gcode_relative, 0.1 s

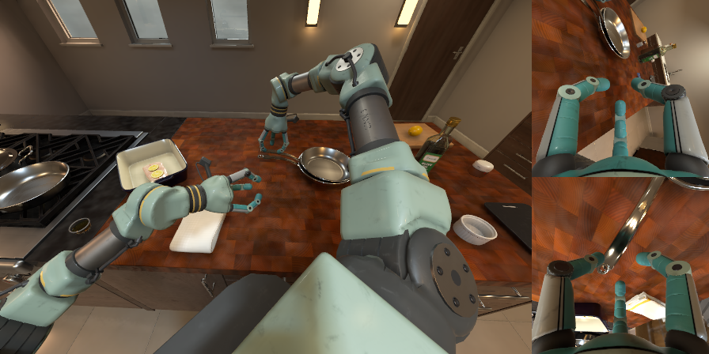R 548 -522 134, 9 8 -99, -71 70 -1, 52, tips 0 -34 147, 30 17 146, -30 17 147. L 369 -274 201, -9 -92 -38, -4 -37 93, 36, tips 0 26 147, 22 -13 146, -23 -13 146. Camera 88 -60 571, 54 -50 -68, -68 -73 0

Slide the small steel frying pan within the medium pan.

T1 G91 G1 X0.7 Y-1.5 Z-4.1 A0.0 B0.0 C0.0 S52.8
